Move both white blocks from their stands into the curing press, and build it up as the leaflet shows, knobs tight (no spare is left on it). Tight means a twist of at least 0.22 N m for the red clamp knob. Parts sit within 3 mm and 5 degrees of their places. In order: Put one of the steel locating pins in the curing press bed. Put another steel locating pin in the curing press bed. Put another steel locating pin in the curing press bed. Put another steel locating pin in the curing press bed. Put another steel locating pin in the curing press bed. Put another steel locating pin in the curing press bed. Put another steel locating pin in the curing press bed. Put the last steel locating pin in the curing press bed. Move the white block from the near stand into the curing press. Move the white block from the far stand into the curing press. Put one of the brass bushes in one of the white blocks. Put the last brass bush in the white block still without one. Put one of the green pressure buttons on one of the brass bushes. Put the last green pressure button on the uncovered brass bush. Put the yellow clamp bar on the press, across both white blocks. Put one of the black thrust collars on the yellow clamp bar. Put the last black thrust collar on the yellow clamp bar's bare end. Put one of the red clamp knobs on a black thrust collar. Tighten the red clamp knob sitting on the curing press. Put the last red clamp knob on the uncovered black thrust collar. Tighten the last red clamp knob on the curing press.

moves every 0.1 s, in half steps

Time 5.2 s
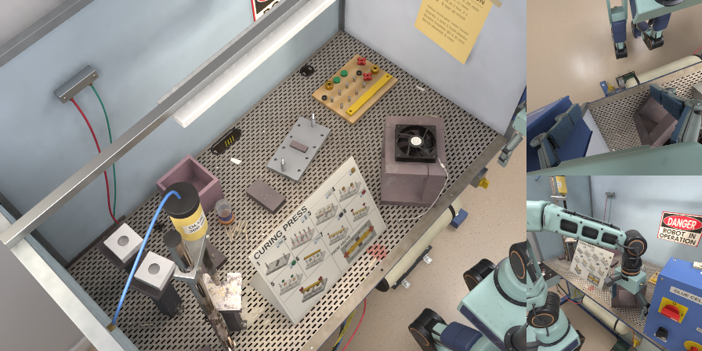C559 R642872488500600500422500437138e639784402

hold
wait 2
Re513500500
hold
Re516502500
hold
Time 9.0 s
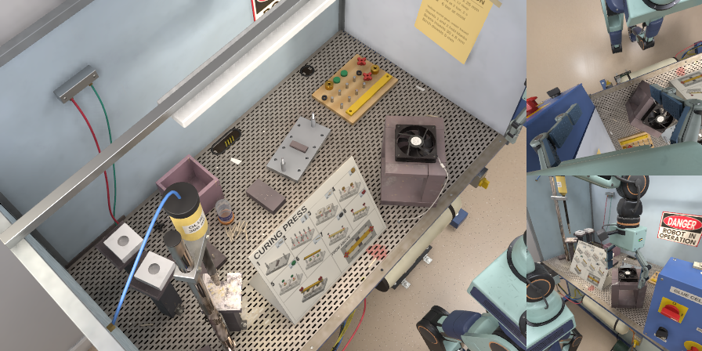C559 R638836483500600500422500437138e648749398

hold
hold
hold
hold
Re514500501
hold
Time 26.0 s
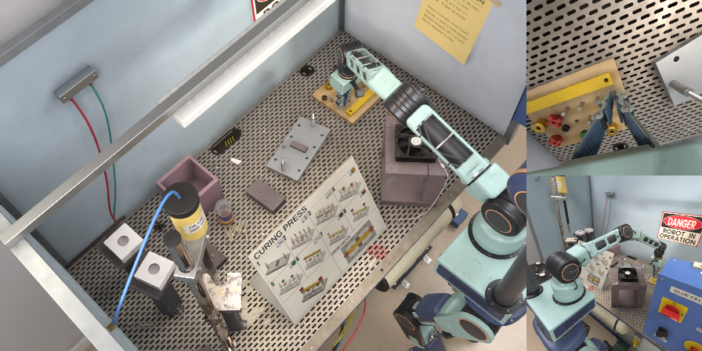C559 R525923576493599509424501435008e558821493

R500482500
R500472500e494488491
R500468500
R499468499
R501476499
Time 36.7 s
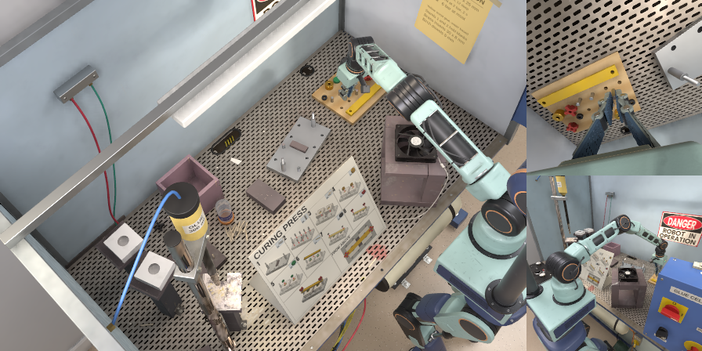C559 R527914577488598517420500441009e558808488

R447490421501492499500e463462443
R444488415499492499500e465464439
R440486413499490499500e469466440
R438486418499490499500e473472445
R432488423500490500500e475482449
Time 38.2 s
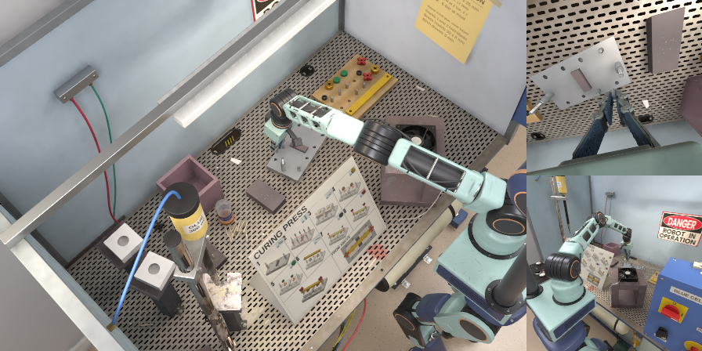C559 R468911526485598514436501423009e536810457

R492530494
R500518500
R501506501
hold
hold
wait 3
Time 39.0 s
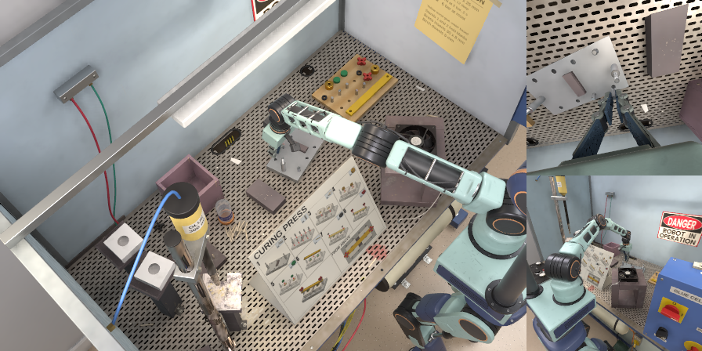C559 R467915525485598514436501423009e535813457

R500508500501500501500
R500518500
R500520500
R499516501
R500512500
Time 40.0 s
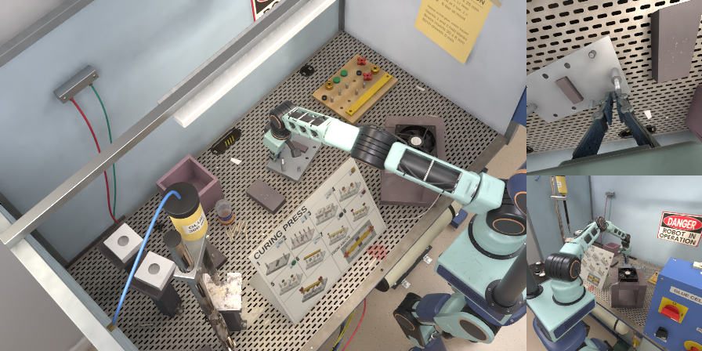C559 R467922525484598514436501423009e534816458

hold
R500504500500500500515
R501504501500500500507
R500502500
hold
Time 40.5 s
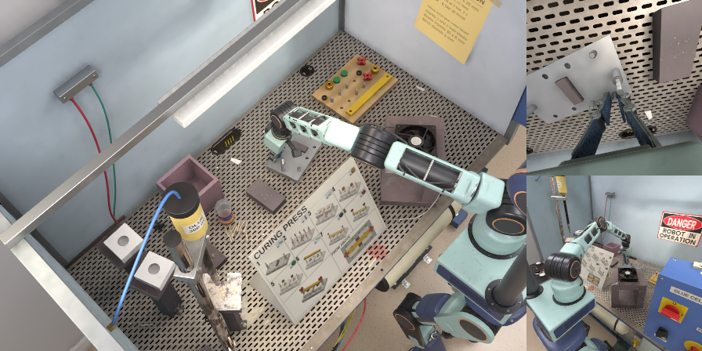C559 R468923525484598514436500423016e534817459

hold
hold
R500484500
R500464503
R507446513500502500500
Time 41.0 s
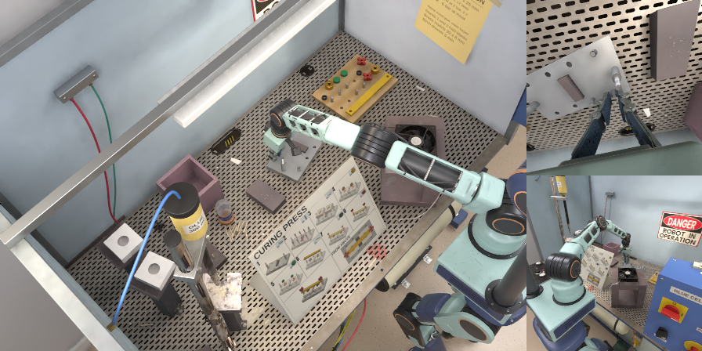C559 R467919525483598514436500423016e535814458

R517440526500504500500e511468500
R531442548501506501500
R545448568501508501500
R556458579501508501500
R560468584503508503505
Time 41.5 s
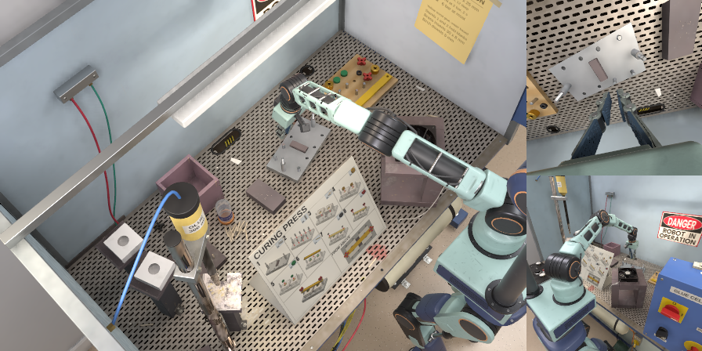C559 R477905539483597516432501427016e540806463

R562476582503510503500
R563482581503510503503
R566486581503508503500e524498538
R568490579503508503500
R572496578504510501500
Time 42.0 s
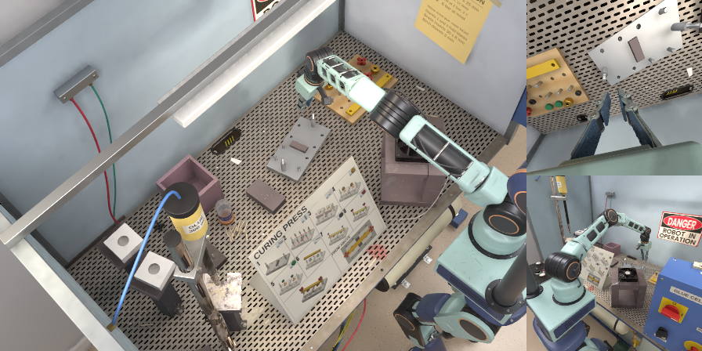C559 R495900562482596520426500433019e548804474

R575500575504510501500
R576504574503510503500
R575510572501508501500
R576518571503508500500
R570526568504508501500
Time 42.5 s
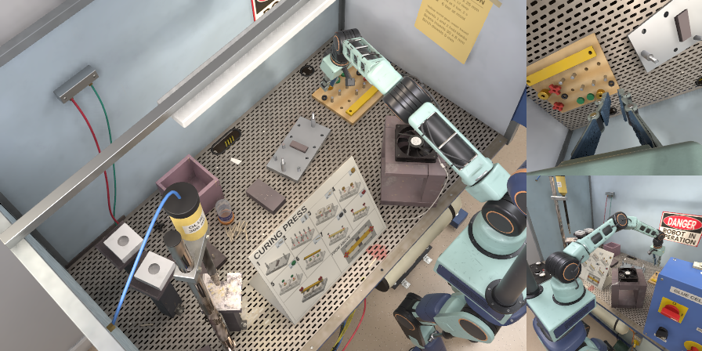C559 R516902582483596524421501439019e557807487

R555538553503506503500
R537546537501504501500
R517542520
R504534504
R500520500
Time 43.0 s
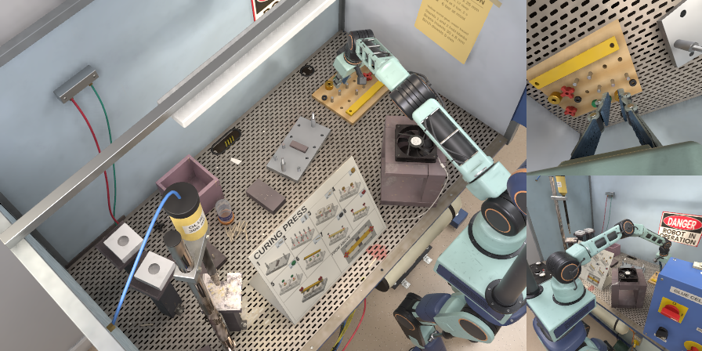C559 R525912590482595525419500442019e562815494

hold
hold
hold
hold
R500510500
R500522500
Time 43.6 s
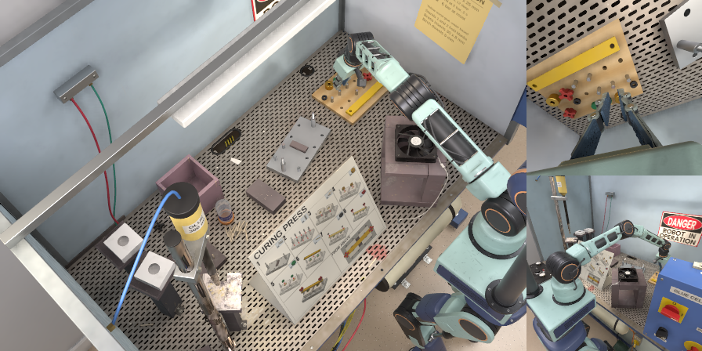C559 R525915590482595526419501442019e562816494

R500534500
R500538500
R500534500e494524500
R500526500
R500512500
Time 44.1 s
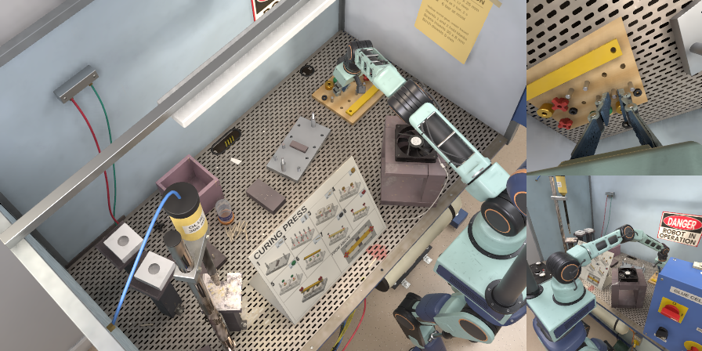C559 R525923590482595525419501442019e561822495

hold
R500500500
hold
R500500500500500500481
R500500500
hold
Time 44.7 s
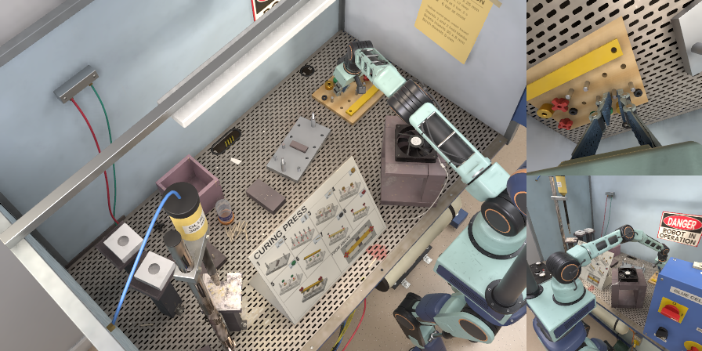C559 R525923590482595526419501442010e561822495

hold
hold
hold
hold
hold
R500492500
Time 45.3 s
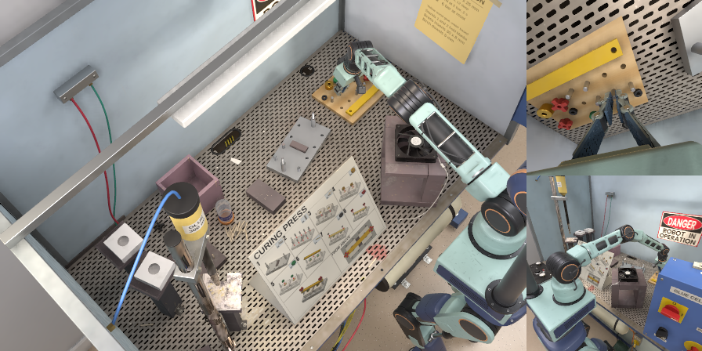C559 R525923590482595526419501442009e561822495

R500482500
R500472500
R501468499
R500468500
R499476499
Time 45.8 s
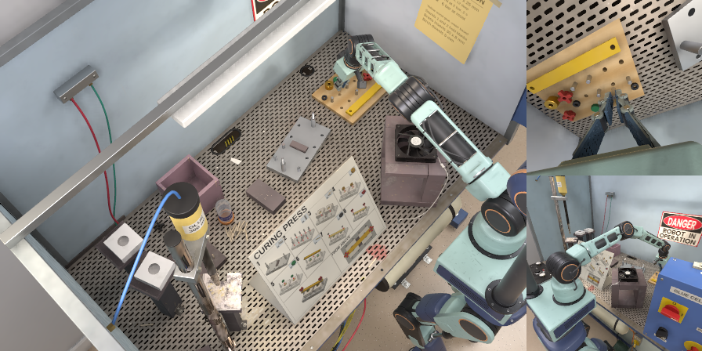C559 R525915590482595526419501442009e561817494

R499486499
hold
hold
hold
R492490494500498500500
R479478484500494500500
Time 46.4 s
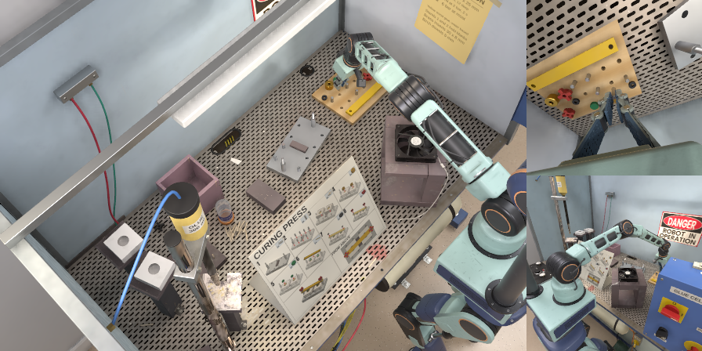C559 R524913589482595525419500441009e561815493

R459468470501490499500
R442464459501484499500
R431466447500480500500
R427474440500480500500
R425484436500480500500
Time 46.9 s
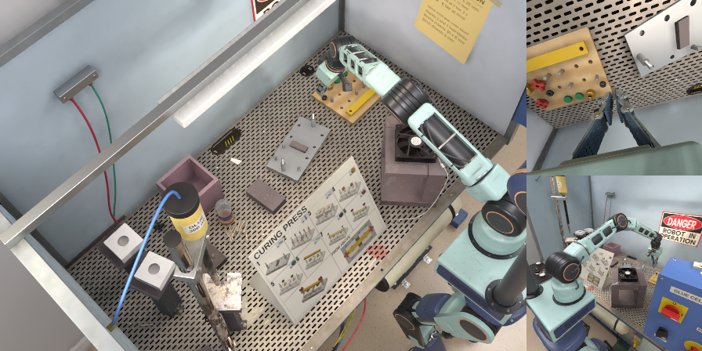C559 R507905576478595523430501429009e556808486

R425492433500478500500e472488463
R428504430499478501500
R432516432497482500500
R448530447499486499500
R468540467500492500500
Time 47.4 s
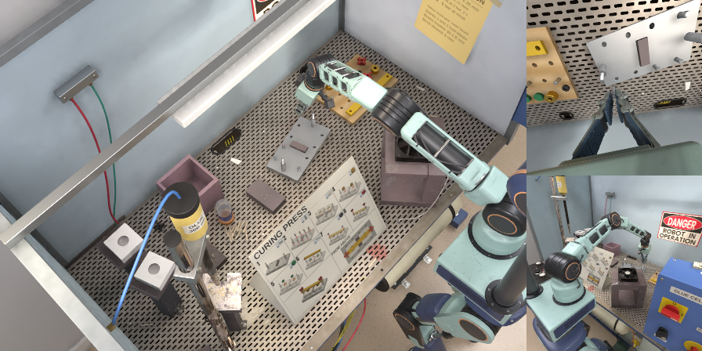C559 R489909560476595519443501418009e549807478

R485540484
R496534496
R500518500
hold
hold
hold
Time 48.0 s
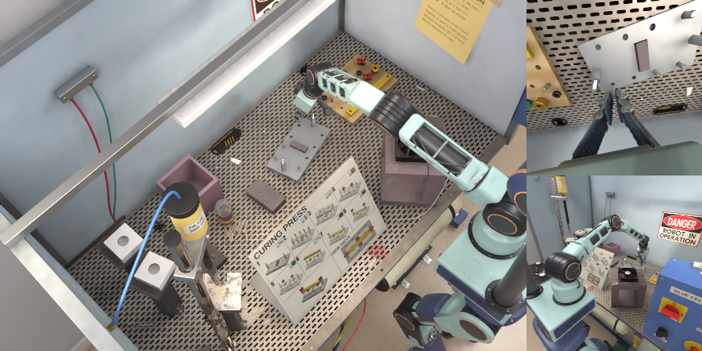C559 R488915559475595518443501418009e547811478

hold
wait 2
R500510500501498499500
R500518500503498497500
R500520500
R500516500
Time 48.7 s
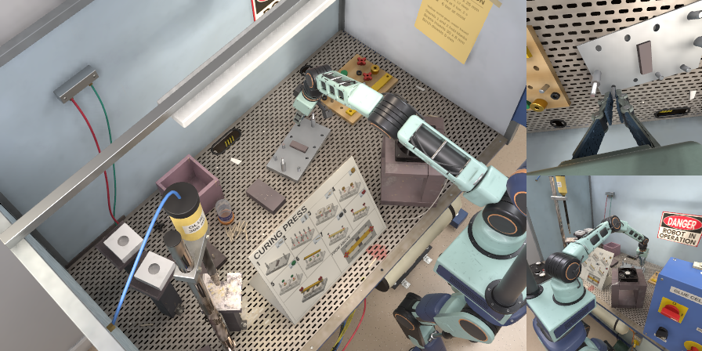C559 R488918558476595519444503417009e547812478

R500514500
R500514500
R501518501
R500518500
R500512500
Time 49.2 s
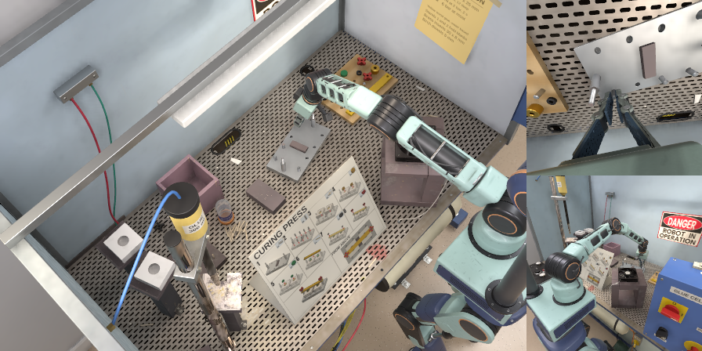C559 R488922558476595519444502417009e546815479

hold
hold
R500504500500500500514
R501504501500500500507
hold
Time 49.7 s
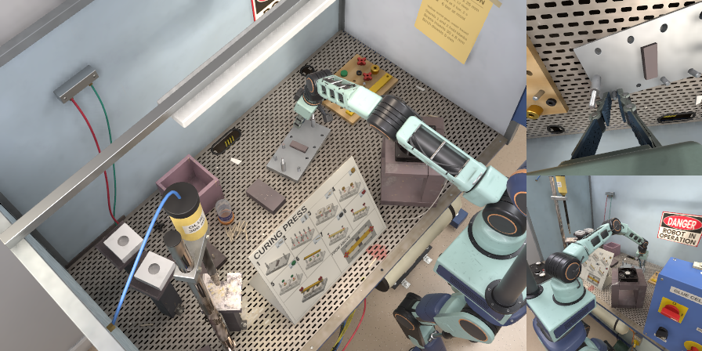C559 R488923559475595519444502417016e547815479

R499498499
R499498499
hold
hold
R500482500
R500464503500502500500
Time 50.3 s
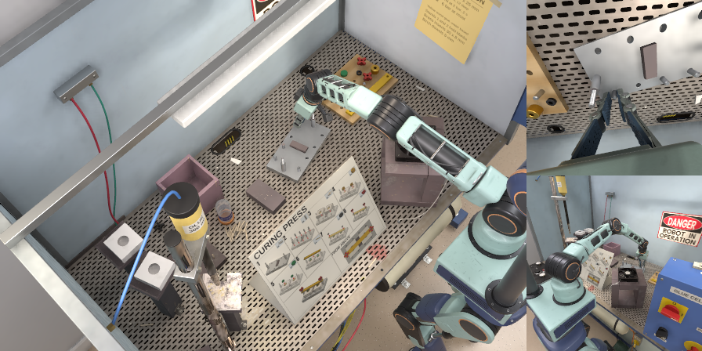C559 R488921559475595519444502417016e547814479

R503452517500504500500
R505454537500508500504
R510458569499512501500
R519464588500516503500
R548474582500518503500
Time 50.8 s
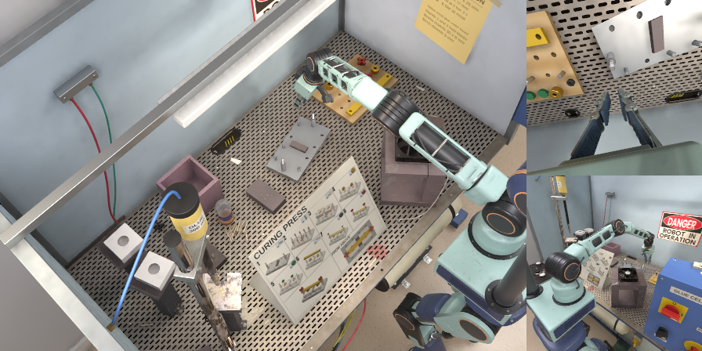C559 R490910570476595521438502422020e551818485

R573480560499518501500
R593488537500518500500e520460506
R600498519500516500500e513446496
R585510512499514499500
R561520513499510499500
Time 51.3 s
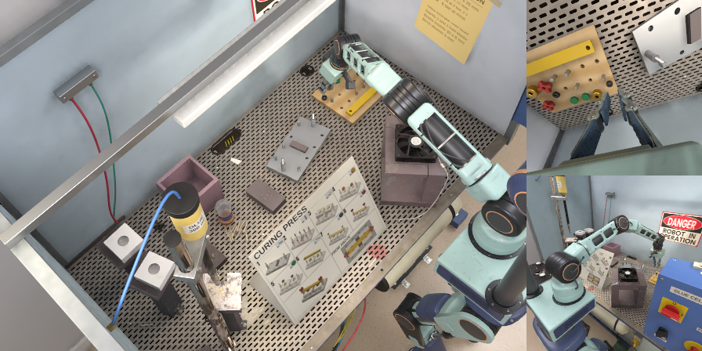C559 R514907582480595524425501434020e557810488

R531534509
R508534503
R499522499
hold
hold
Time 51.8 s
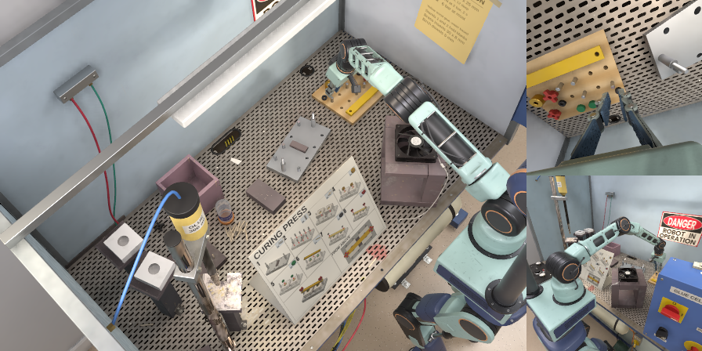C559 R518914583481595524424501435020e558812490

hold
hold
R499510501
R500522503
R501534501
R501538501
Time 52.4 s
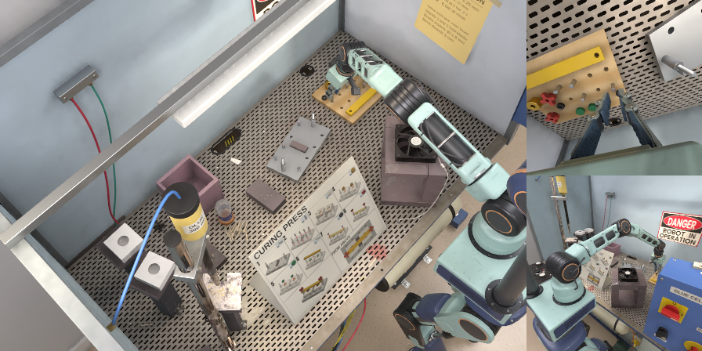C559 R518918583481595524424501435020e558815491

R500532500
R500524500
R499512499
hold
hold
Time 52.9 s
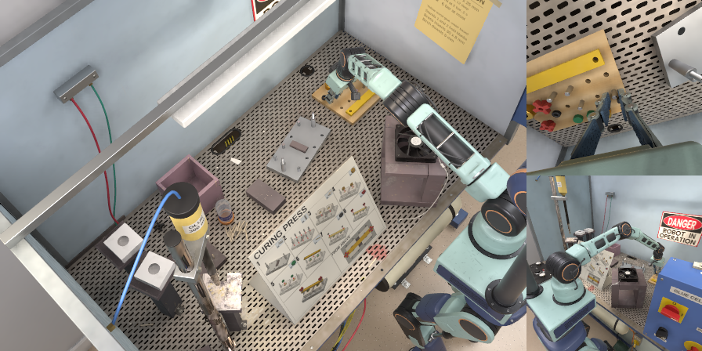C559 R518923583481595524424501435020e558818492

hold
R500500500500500500480
hold
hold
hold
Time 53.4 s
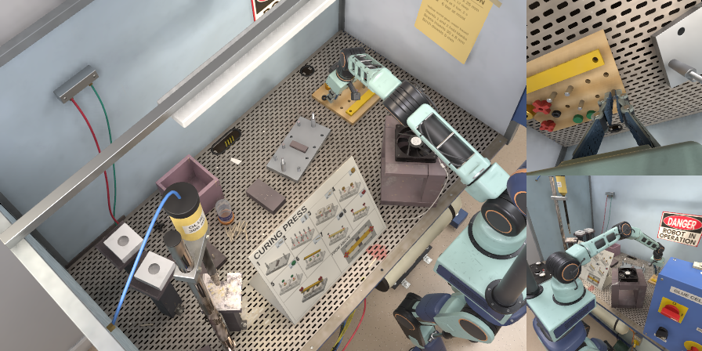C559 R518923583481595524424501435009e558818492

hold
hold
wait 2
R500490500
R500480500
R500472500
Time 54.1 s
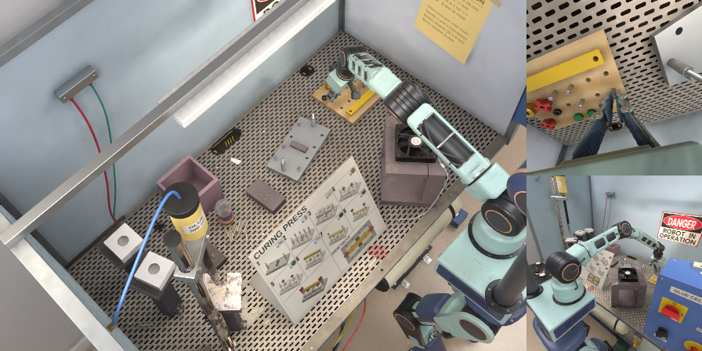C559 R518921583481595524424501435008e558817491

R500468500
R500470500
R500474500
R500486500
hold
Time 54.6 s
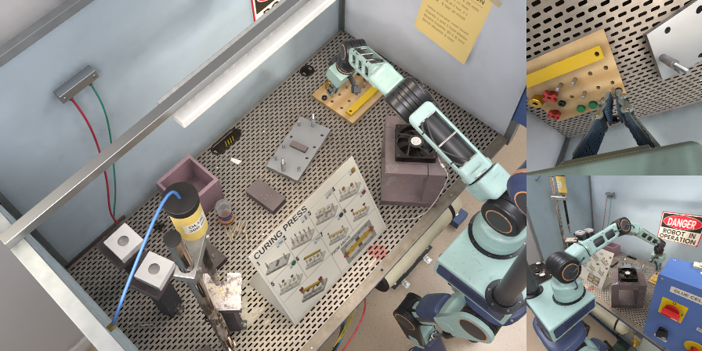C559 R518914583481595524424501435008e558813490

hold
hold
hold
R489498491
R473494479500498500500
R449488466500496500500
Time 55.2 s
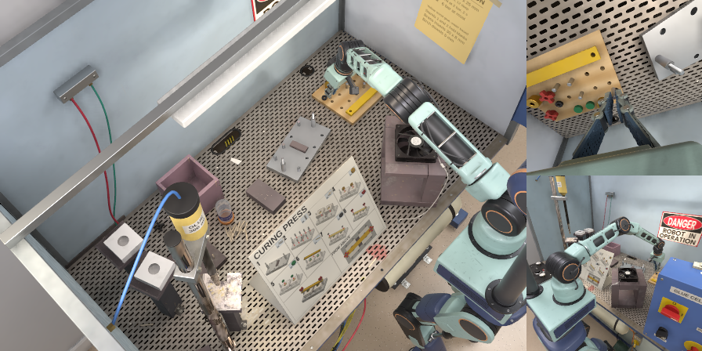C559 R516914582480595524424501435008e557812489

R429484457500496500500
R420482450500496500500
R418480443500494500500e462498456
R427482435500494500500
R432486423500494500500
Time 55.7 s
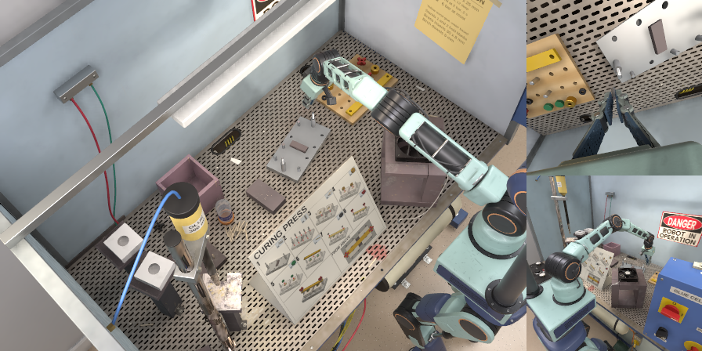C559 R495909567479595523427501431008e548810478

R441492415
R448498414500496500500
R459514433499496499500
R470528456
R485536479
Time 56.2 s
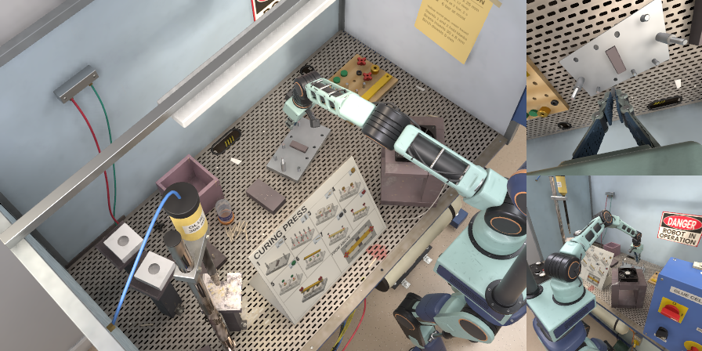C559 R482910548479595523430501429008e541807466

R494530494
R501518501
R501506501
hold
hold
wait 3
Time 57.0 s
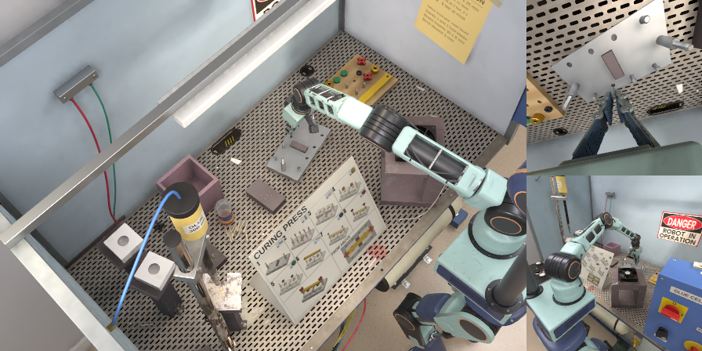C559 R481915547479595522430501429008e541809467

R500510500
R500520500
R500522500
R500518500
R499520501
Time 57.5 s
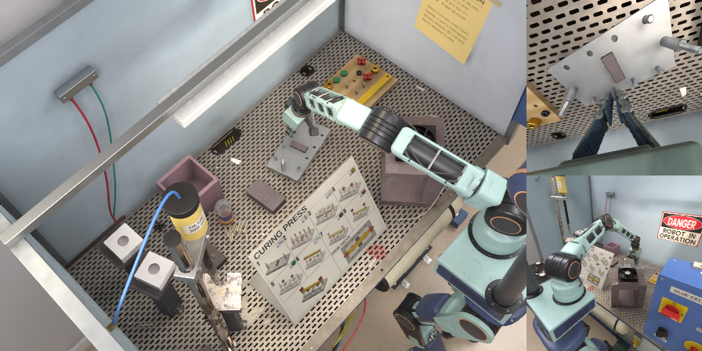C559 R481919547479595522430501429008e540811467

R500522500
R500514500501500501500
hold
hold
R500502500499500499514
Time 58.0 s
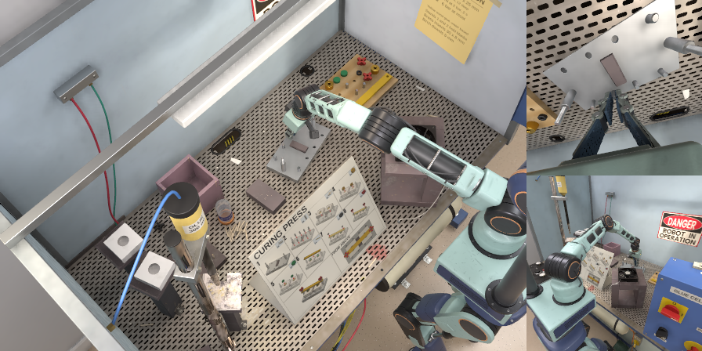C559 R481922547478595523430501429008e540813468

R500502500500500500507
hold
hold
hold
hold
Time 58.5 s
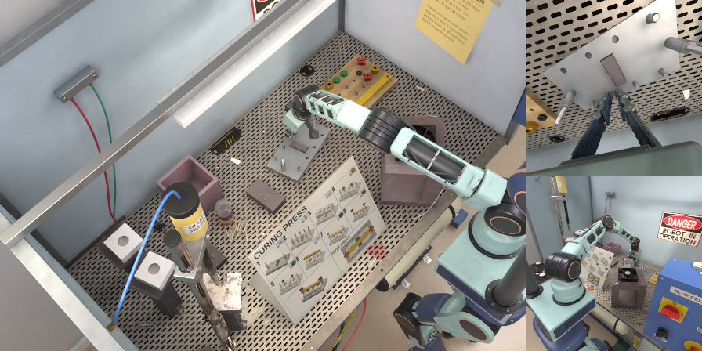C559 R481922547478595523430501429016e540813468

R500484500
R500468503
R506458511
R515458524500502500500
R529458547500504500500e515488516
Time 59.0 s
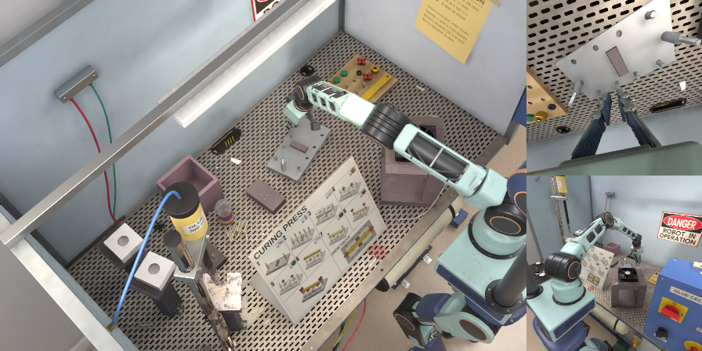C559 R483913550478595523429501430016e542808468

R539458568501506501504e521494530
R546466578503506503500e525498537
R555472581503506503503
R560480578503508503500
R566486575503508503500
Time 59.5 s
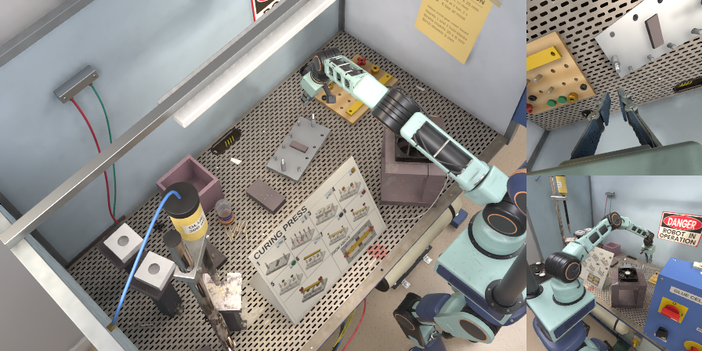C559 R498905571478594527425501434019e549808478

R572490570503508503500
R579494565503506503500
R582496563503506503500
R583500558503508503500
R582506557504508501500
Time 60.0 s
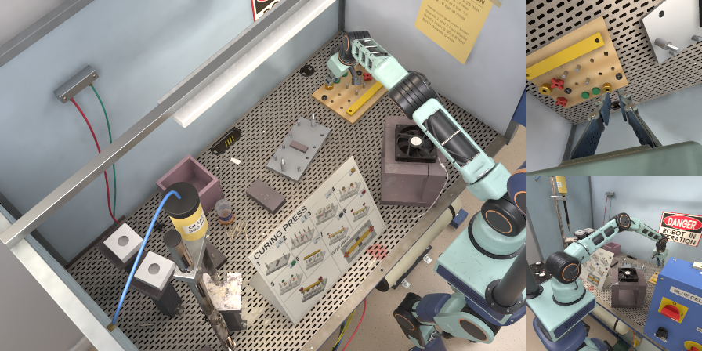C559 R520904589477593530420500440019e560807489

R579512554504506501500
R561524544501504501500e524522527
R539532531501504501500e514528523
R518536516
R506528506
